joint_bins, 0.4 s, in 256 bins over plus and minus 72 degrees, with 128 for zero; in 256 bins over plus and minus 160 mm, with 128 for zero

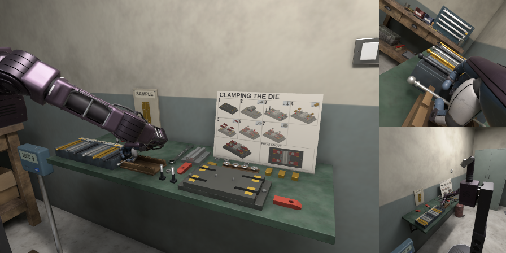R joints 38 45 -60 64 130 -71 -96, 425 -161 29, -16 43 -89, 7 90 43, 8, tips 14 24 91, 15 54 92, 5 36 62, -8 34 55, -18 32 49. Torso joints 781. Base. Camera -344 -832 469, 87 40 -29, 40 -92 -5

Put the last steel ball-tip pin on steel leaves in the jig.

128 127 128 126 128 128 127 26 128 128 128 128 128 128 128 128 128 128 128 128 128 128 128 128 128 128 128
